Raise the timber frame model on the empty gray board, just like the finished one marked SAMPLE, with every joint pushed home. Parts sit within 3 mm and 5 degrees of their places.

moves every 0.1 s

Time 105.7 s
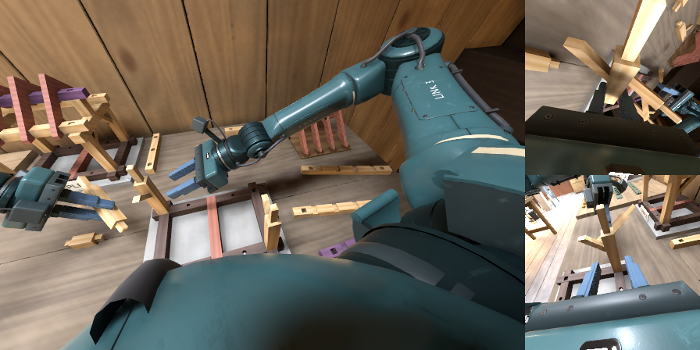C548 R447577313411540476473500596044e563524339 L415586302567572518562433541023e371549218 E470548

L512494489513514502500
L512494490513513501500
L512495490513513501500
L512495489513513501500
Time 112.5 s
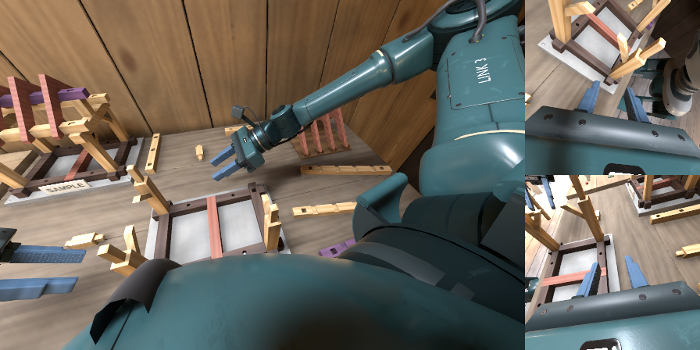C548 R468582330417551476472499596044e575511332 L427575270568571518553470420044e373544187 E470548

L478482495493493502500
L481490497489490503500
L482495499487488503500
L482497500487486504500
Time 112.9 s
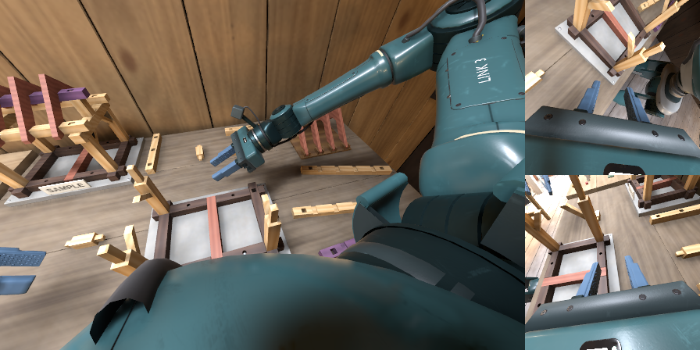C548 R468582330417551476472499596044e575511332 L418569268562576517564462433044e373542186 E470548

L481498500487486504500
L481499500488486504500
L481500501488486504500
L482500501488486504500
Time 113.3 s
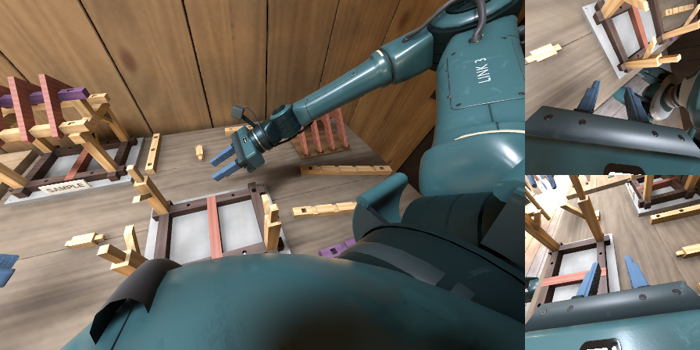C548 R468582330417551476472499596044e575511333 L410569268554583514579456457044e373541188 E470548

L481501501489486505500
L481502501490485505500
L481502501490485505500
L481502501490485505500
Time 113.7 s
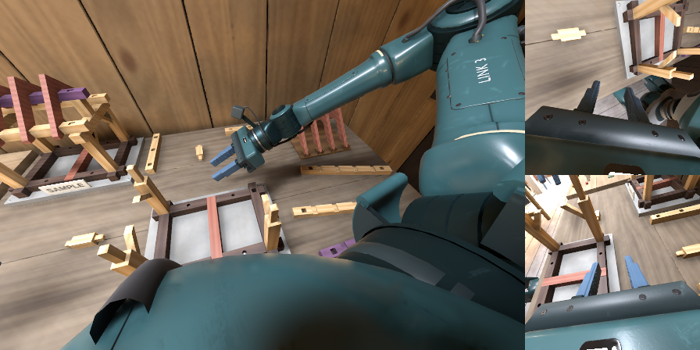C548 R468582330417551476472499596044e575511333 L402569269546588512588457479044e372541190 E470548

L481502502491484505500
L481503502491484505500
L481503501492484505500
L481504501492484505500
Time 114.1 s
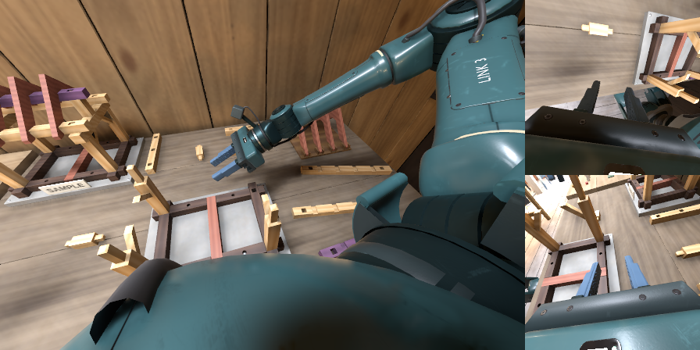C548 R468582330417551476472499596044e575511333 L394570270537593509593463507044e371541193 E470548

L481504502492484505500
L481504502493484506500
L481505502493483506500
L481505501494483506500
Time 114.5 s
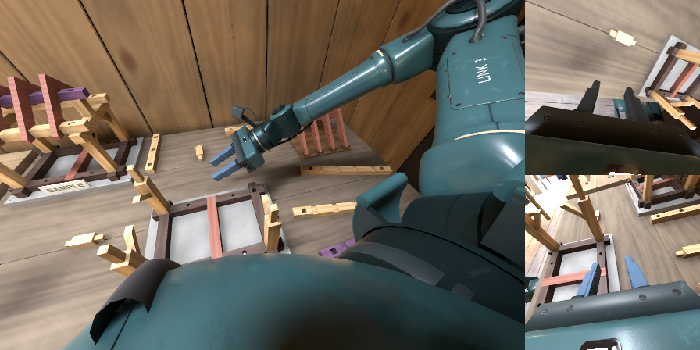C548 R468582330417551476472499596044e575511332 L386572270527596507590472533044e371541195 E470548

L481506502494483506500e499497503
L481506502495483506500
L482507502495483506500
L483508501495483506500
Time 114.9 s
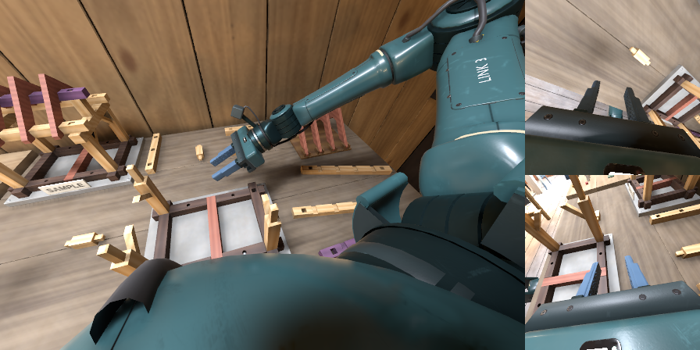C548 R468582330417551476472499596044e575511332 L376575271516599504578485560044e371540197 E470548

L483509501496483507500
L484510501497483507500
L486512501497483506500
L489513501497485506500
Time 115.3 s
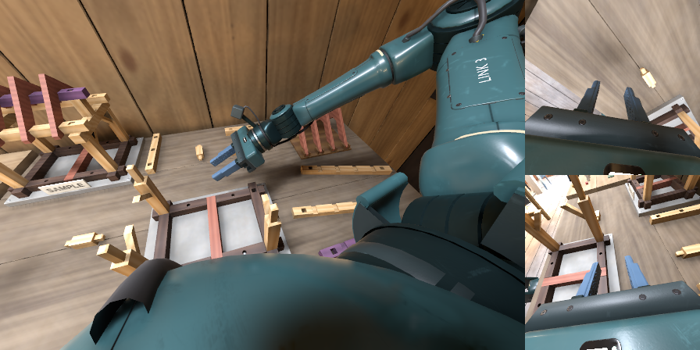C548 R468582330417551476472499596044e575511332 L370579272505600501561496579044e371541198 E470548

L493510501498488505500
L497506501499493503500
L499503500500497501500
hold
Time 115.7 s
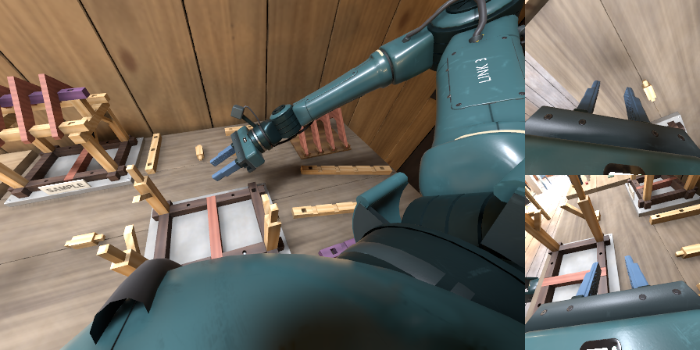C548 R468582330417551476472499596044e575511332 L368582272500600500551500586044e371542199 E470548

hold
hold
R500498500 L500498500
R500491500e500491500 L500492500e500491500
R500483500e500482500 L500483500e500482500
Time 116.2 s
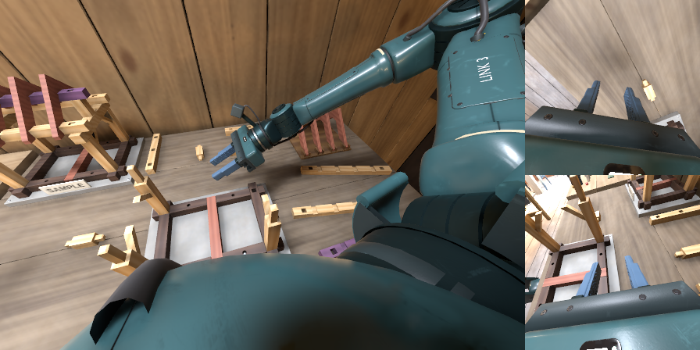C548 R468581330417551476472500596044e575511332 L368582272501600500551500586044e371542199 E470548

R500477500e500477500 L500477500e500478501
R500476500e500476499 L500475500e500477501
R500477500e500478499 L500477500e500478501
R500483500e500483501 L500484500e500481500
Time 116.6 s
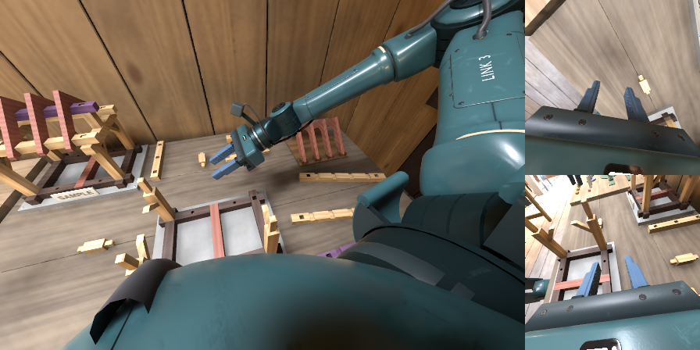C548 R468581330417551476472499596044e575510332 L368581272501600500551500586044e370541199 E470548

R500492500e500491502 L500492500e500487499
Re501496501
hold
hold
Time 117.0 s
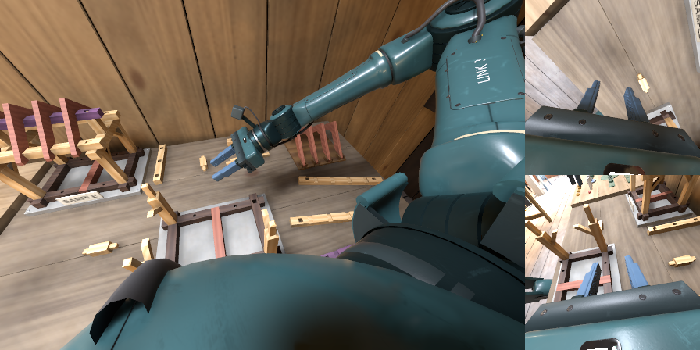C548 R468582330417551476472499596044e575511333 L368583272501600500551500586044e371541198 E470548

hold
hold
B499496501
B497489501
B494481501
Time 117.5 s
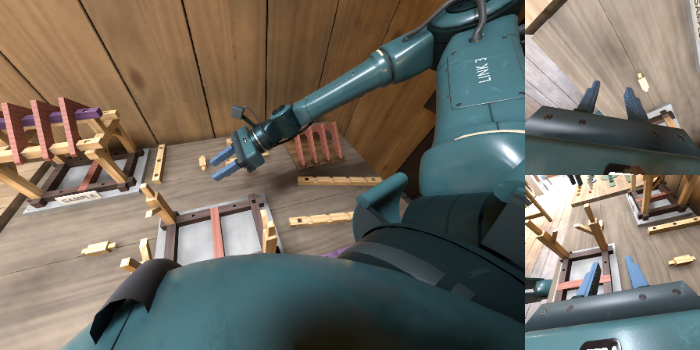C548 R468582330417551476472499596044e575511333 L368583272501600500551500586044e371541199 E470548

B493476502
B494476502
B496482501
B498491501
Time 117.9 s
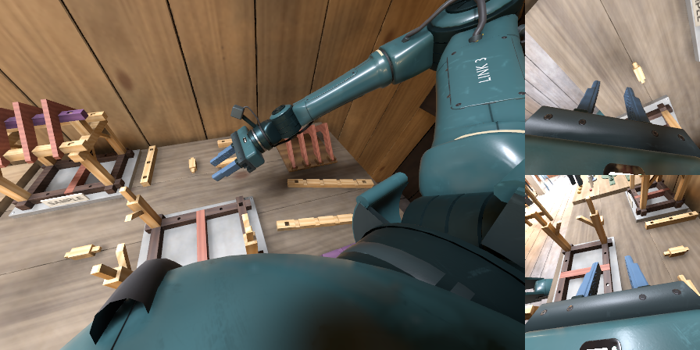C548 R468582330417551476472499596044e574511332 L367582272500600500551500586044e370541198 E470548

hold
hold
hold
hold
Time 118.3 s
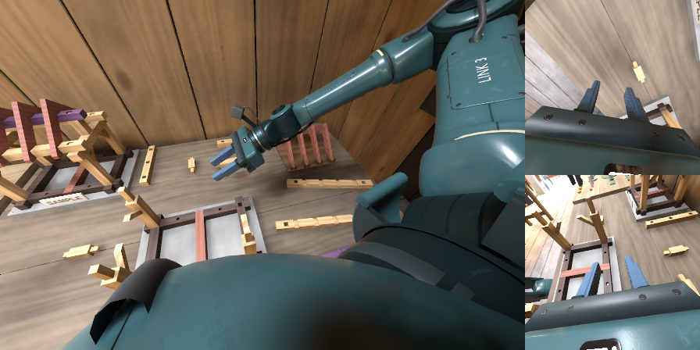C548 R468582330417551476472499596044e575511332 L368583272501600500551500586044e371541198 E470548

hold
hold
R500501500 L500501500
R500507500e500507500 L500507500e500507500
R500515500e500516500 L500516500e500516500
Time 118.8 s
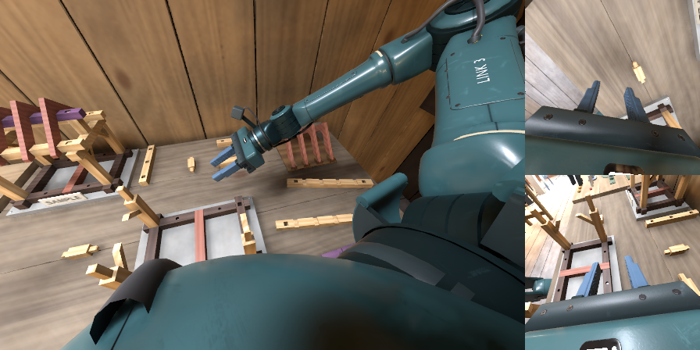C548 R468582330417551476472499596044e574510333 L368583272501600500551500586044e370540199 E470548

R500523500e500522500 L500523500e500521500
R500526500e500525501 L500525500e500522499
R500526500e500525501 L500525500e500523499
R500523500e500523501 L500524500e500523500
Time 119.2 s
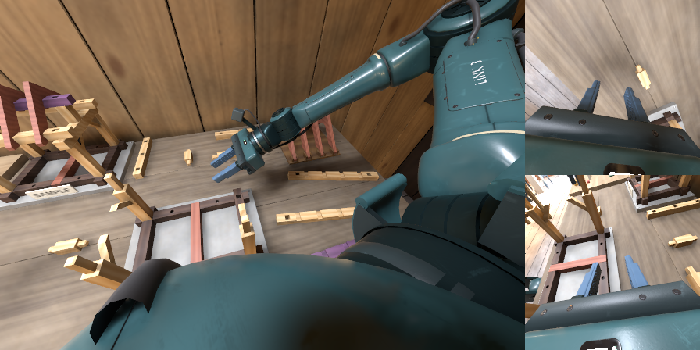C548 R468584330417551476472499596044e574511333 L368584272501600500551500586044e371540198 E470548

R500519500e500519500 L500519500e500520500
R500512500e501513498 L500512500e500517501
R500504500 L500504500
hold
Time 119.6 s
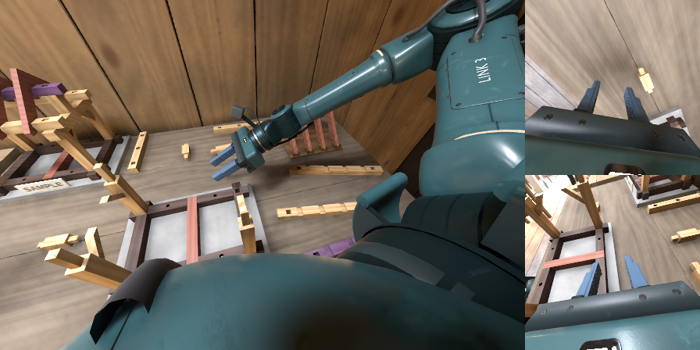C548 R468582330417551476472499596044e575511332 L368582272501600500551500586044e371542198 E470548

hold
hold
hold
R500500501
R498499505501501501500
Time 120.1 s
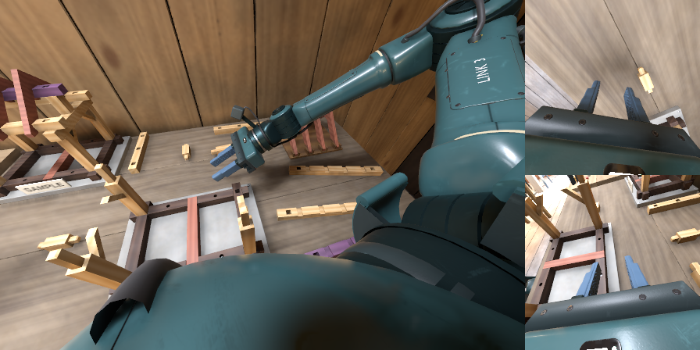C548 R468582330417551476472499596044e575511333 L368583272501600500551500586044e371542198 E470548

R495498511503503502500
R492496520505506502500
R490495529508508503500e498502501
R489493537510510504500e497503502
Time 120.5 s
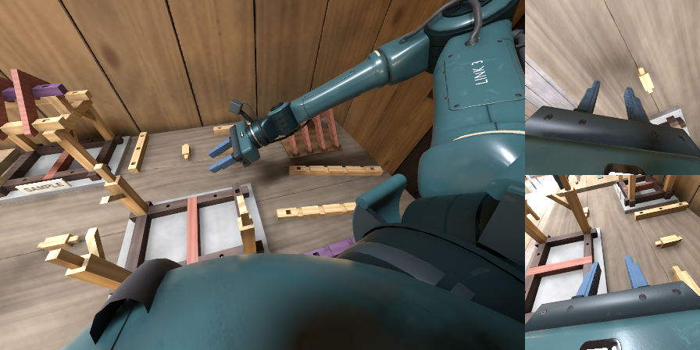C548 R465580338414549487480491598044e574512333 L368583272501600500551500586044e371542199 E470548

R490492545511512503500e498506503
R492492552512514501500e499507503
R496493558513516499500e498509503
R500494560513517497500e499510503
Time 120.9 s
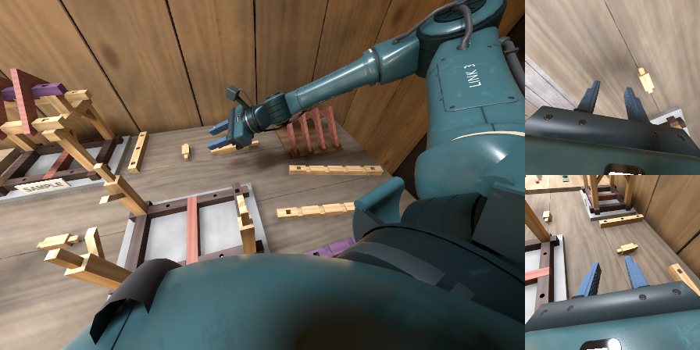C548 R461577360413548513500473596044e573515334 L368582272501600500551500586044e371542198 E470548

R506497560512518494500e498511504
R514502564511519490500e497514505
R520506557507516487500e499514504
R523508546502513486500e498513504
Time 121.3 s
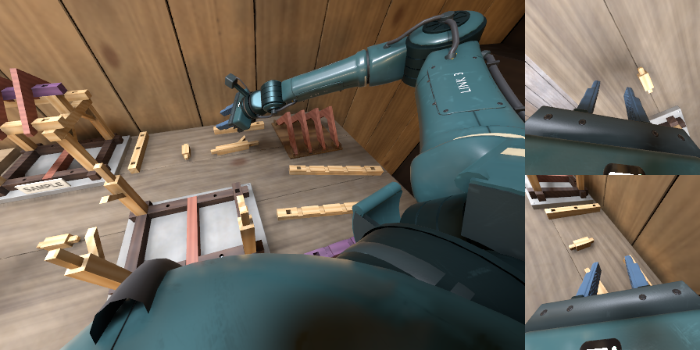C548 R466577385426554541519458589044e572519336 L368582272501600500551500586044e371542198 E470548

R525512535498509484500e497513504
R525514525494505484500e498512503
R524516515491501485500e498513503
R520514505488497488500e497512503
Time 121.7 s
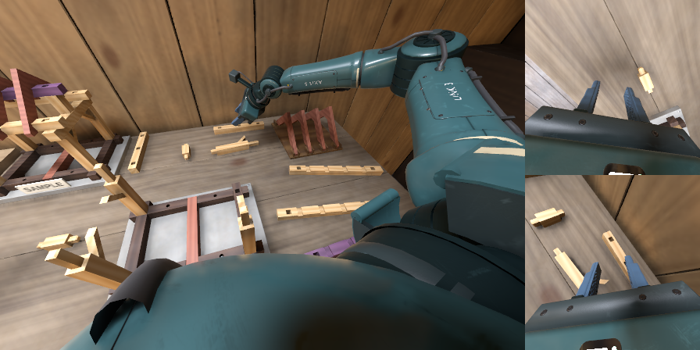C548 R477583397444572541517462591044e571525338 L368583272501600500551500586044e371542199 E470548

R515512495486493491500e498511502
R510507488485489495500e498511502
R507503484485486499500e500511501
R504498483486485502500
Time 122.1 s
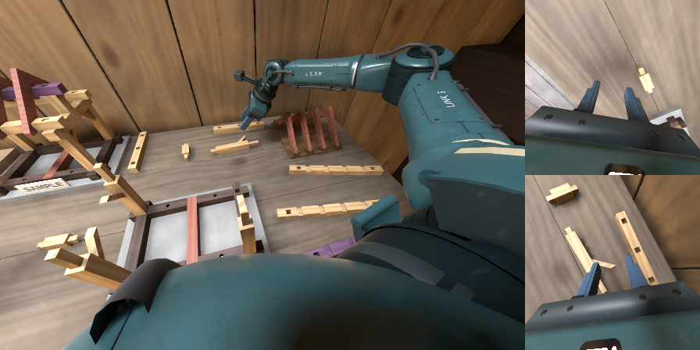C548 R481586394447583519503479598044e570530338 L368582272501600500551500586044e371542199 E470548

R501494482487485505500
R499491483489485507500
R499489485491486508500
R499488488493489509500
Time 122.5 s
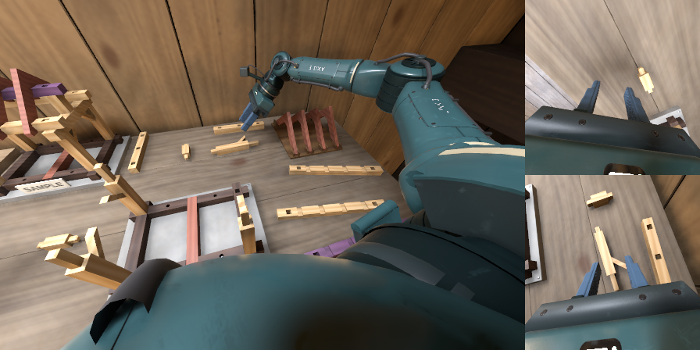C548 R482583385438578489479497598044e570534339 L368582272501600500551500586044e371542198 E470548

R499489490495491508500
R500492493497493506500
R500495496498496504500
hold
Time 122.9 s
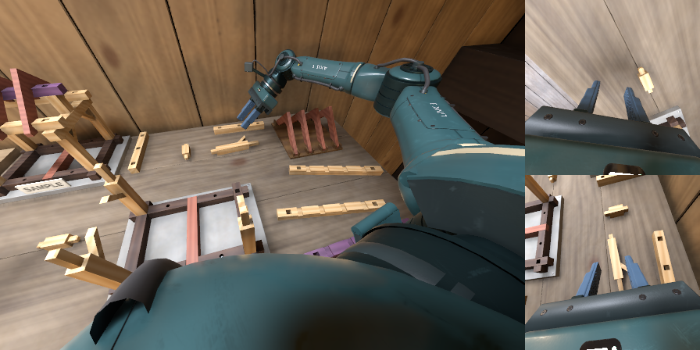C548 R482579382433571478469500595044e570536339 L368582272501600500551500586044e371542199 E470548

R500499500
hold
hold
R499504500 L500493500
R499509499 L500488500500499501500
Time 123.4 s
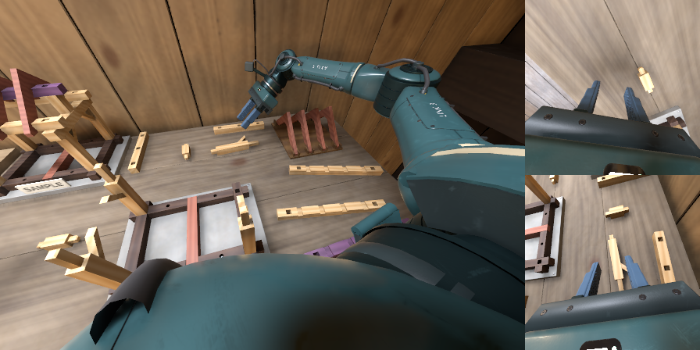C548 R482579382433571478469500595044e570536339 L368582272501600500551500586044e371541199 E470548

R498516499 L500491501
R496523498500499500500 L500497500500500500500
R493526498e494507501 L500500500
R492523497 L500500500
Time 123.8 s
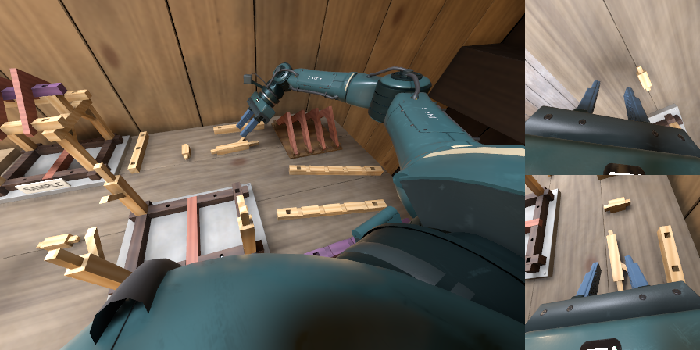C548 R480587381433571477468500595044e568539339 L368579272500600500551500586044e370541199 E470548

R493516498
R495510499
R497505500
hold
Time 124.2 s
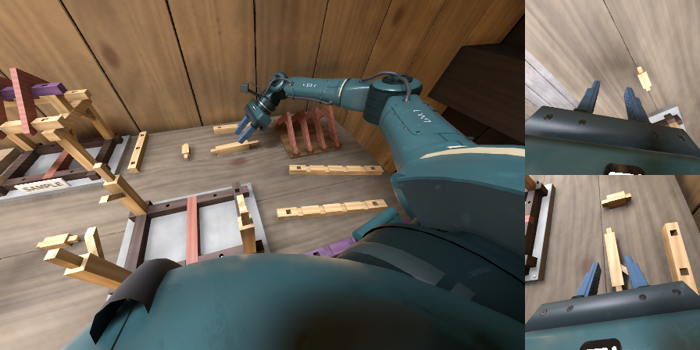C548 R477593381433571477468500595044e566541340 L368579272500600500551500586044e370541199 E470548

hold
hold
R496505498
R490510496
R483517494
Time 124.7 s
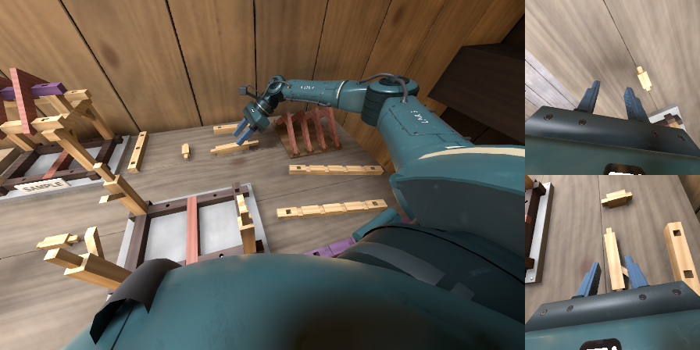C548 R475595380433571477468500595044e565542340 L368579272500600500551500586044e370541199 E470548

R480520494501501500500
R483518495
R488513496
R494507498
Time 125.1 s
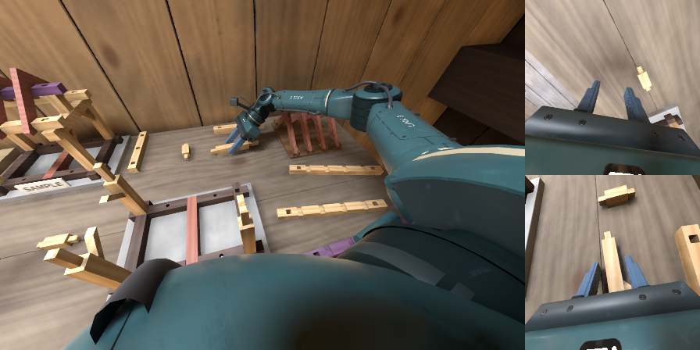C548 R468603378433571478469500595044e560545341 L368579272500600500551500586044e370541199 E470548

R498502500
hold
R500500500500500500460
R500500500500500500460
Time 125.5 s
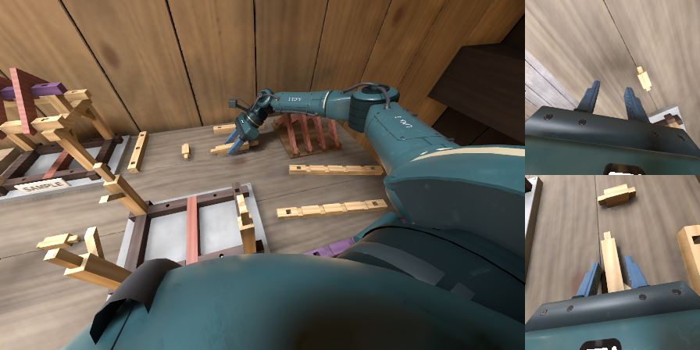C548 R468603378433571478469500595039e559546341 L368579272500600500551500586044e370541199 E470548

R499500500500500500460
R499500500500500500466
R500500500
hold
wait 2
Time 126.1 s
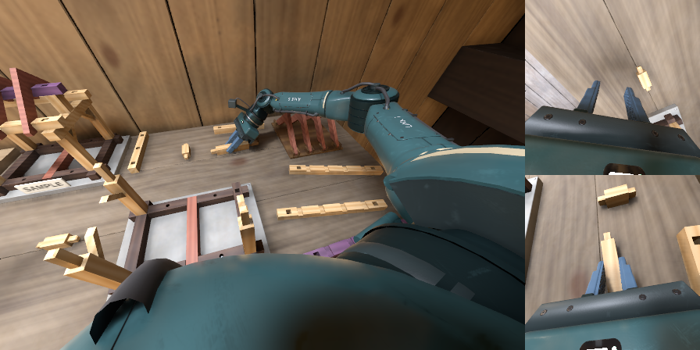C548 R467603378433571478469500595023e559546341 L368579272500600500551500586044e370541199 E470548

R500495500
R500490500499501500500
R500485499496504499500
R501484497493507498500
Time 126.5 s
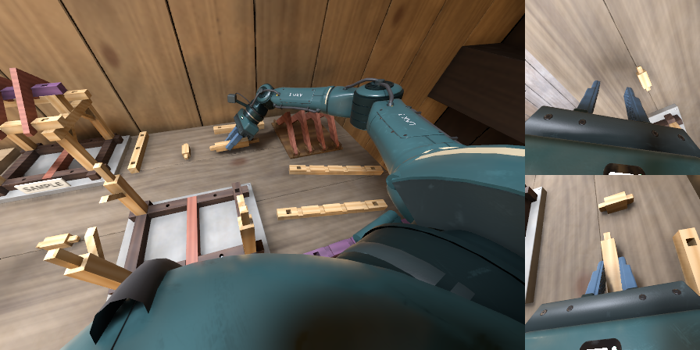C548 R467600377433571478472502596023e560544341 L368579272500600500551500586044e370541199 E470548

R502485495490510497500
R502487493488513496500
R502489492487514496500
R502490491487513496500
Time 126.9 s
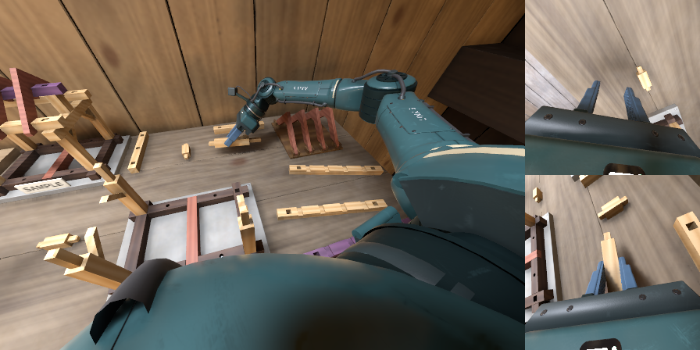C548 R468593374432570478492522597023e564540340 L368579272500600500551500586044e370541199 E470548

R502491490487513496500
R503492489488514496500
R503492489488514496500e509487498 Le500500500
R504492489487513496500
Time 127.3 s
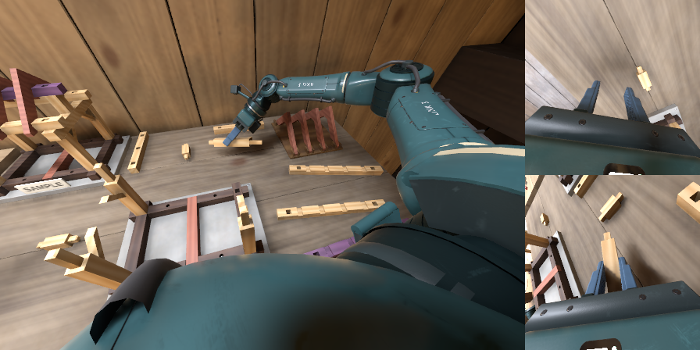C548 R470590370432570479514540591023e568536339 L368579272500600500551500586044e370541199 E470548

R503492489487513496500
R503493488487513496500
R503493489487513496500
R503493488487513496500
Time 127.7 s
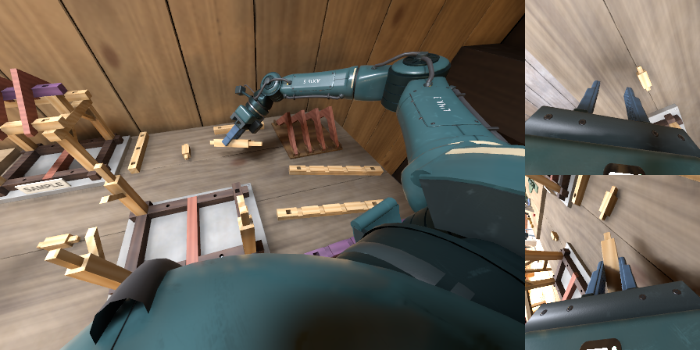C548 R471587365432570479534555576023e571532338 L368579272500600500551500586044e370541199 E470548

R503493488487514496500
R504493489488514496500
R504494488488513496500
R503494488487513496500
